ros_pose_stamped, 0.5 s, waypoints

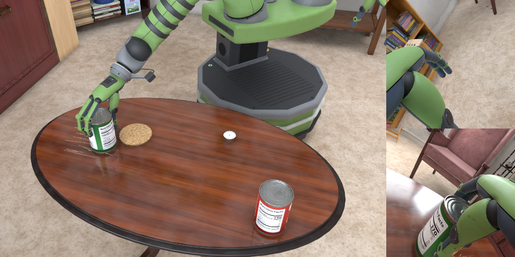R 358 -877 535, 12 -32 -94, 32 -88 34, 80, tips 15 -9 145, 23 85 144, 6 87 144. L 520 -35 701, 0 0 -100, -100 0 0, 118, tips 15 27 141, 23 -110 144, 6 -110 144. Camera 1178 -1036 1197, -67 37 -64, 49 87 0
right_pose: {position: {x: 0.3584, y: -0.8768, z: 0.5353}, orientation: {x: 0.970, y: 0.172, z: 0.031, w: 0.171}}
right_gripper: {position: 0.0800}
right_thumb: {thumb_x: 0.0145, thumb_y: -0.0090, thumb_z: 0.1452}
right_index: {index_x: 0.0230, index_y: 0.0855, index_z: 0.1437}
right_middle: {middle_x: 0.0062, middle_y: 0.0866, middle_z: 0.1440}
left_pose: {position: {x: 0.5195, y: -0.0354, z: 0.7006}, orientation: {x: 0.707, y: -0.707, z: -0.001, w: 0.000}}
left_gripper: {position: 0.1181}
left_thumb: {thumb_x: 0.0151, thumb_y: 0.0275, thumb_z: 0.1409}
left_index: {index_x: 0.0231, index_y: -0.1102, index_z: 0.1438}
left_middle: {middle_x: 0.0061, middle_y: -0.1103, middle_z: 0.1437}

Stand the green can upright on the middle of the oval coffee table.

right_pose: {position: {x: 0.3634, y: -0.8734, z: 0.5528}, orientation: {x: 0.970, y: 0.172, z: 0.031, w: 0.171}}
right_gripper: {position: 0.0615}
right_thumb: {thumb_x: 0.0163, thumb_y: 0.0294, thumb_z: 0.1496}
right_index: {index_x: 0.0211, index_y: 0.0594, index_z: 0.1387}
right_middle: {middle_x: 0.0062, middle_y: 0.0716, middle_z: 0.1410}
left_pose: {position: {x: 0.5196, y: -0.0354, z: 0.7007}, orientation: {x: 0.707, y: -0.707, z: -0.001, w: 0.000}}
